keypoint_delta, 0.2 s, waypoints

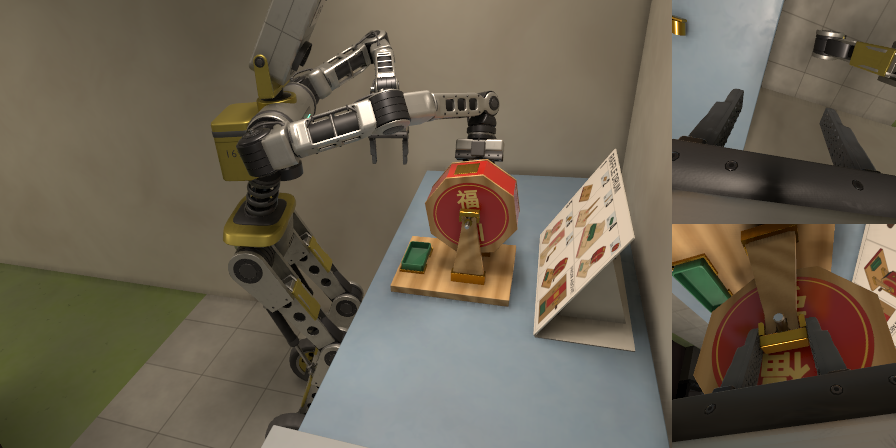R 283 602 1178, -17 86 -48, 94 -1 -34, 43. L 93 610 1439, -1 100 0, -97 -2 25, 78. Base. Camera 808, -5 49 87, 99 11 0

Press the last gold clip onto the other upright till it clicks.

R500506498508500500490502507 L502500499500500500500501500 B500500500
